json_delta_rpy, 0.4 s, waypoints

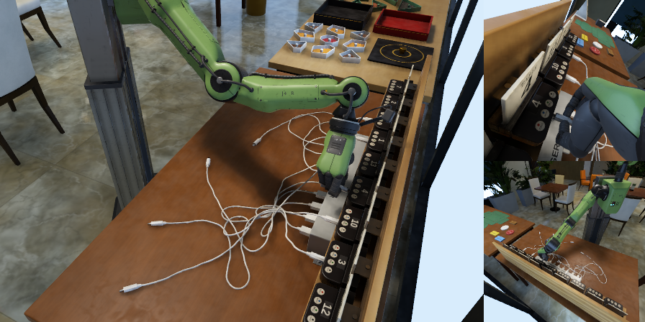R 470 -617 919, 14 -1 -99, -63 -77 -8, 0, tips 18 36 106, 19 56 107, 6 45 63, -10 43 55. Base. Camera 166 -1197 1536, 10 75 -65, 99 -13 1

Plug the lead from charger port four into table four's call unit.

{"arm": {"position": {"x": 4.6, "y": -0.7, "z": 0.4}, "rotation": {"roll": -0.1, "pitch": -0.9, "yaw": 0.4}, "thumb": {"thumb_x": 3.4, "thumb_y": 16.8, "thumb_z": -9.2}, "index": {"index_x": 4.4, "index_y": -17.1, "index_z": -12.0}, "middle": {"middle_x": 0.0, "middle_y": -0.7, "middle_z": 0.8}, "ring": {"ring_x": 0.0, "ring_y": -0.4, "ring_z": 0.3}}}
